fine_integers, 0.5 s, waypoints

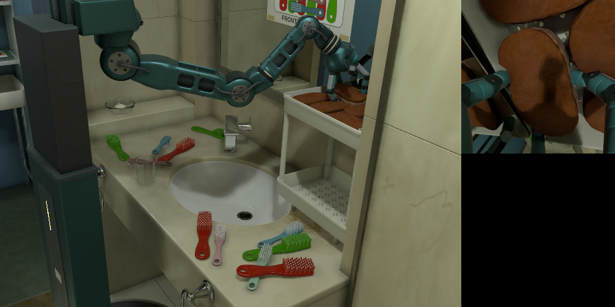R 652 -340 386, 37 -8 -93, -47 85 -26, 78, tips 0 -46 153, 43 25 152, -40 23 153. Base. Camera -522 -1216 855, 57 70 -43, 78 -63 3
65193,-34007,38561,-7456,26893,-2584,7828,0,-4645,15262,4283,2473,15250,-4020,2321,15311,0,0,0

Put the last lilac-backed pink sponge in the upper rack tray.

65254,-33900,38352,-7415,26854,-2534,6448,0,-4265,15268,3714,2091,15244,-3601,2110,15277,-7,0,-2
